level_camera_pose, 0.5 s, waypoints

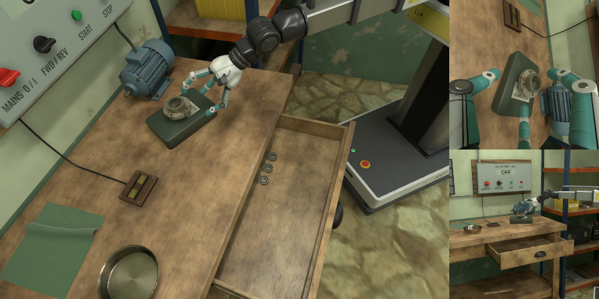R -163 582 604, -79 58 -19, -49 -41 77, 89, tips 0 -53 147, 45 26 147, -45 26 147. Camera 882, -12 81 57, 99 15 0
R459646401421558481451459577089t500500500i500500500m500500500

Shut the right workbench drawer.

R495649366423563487455461580089i500501500
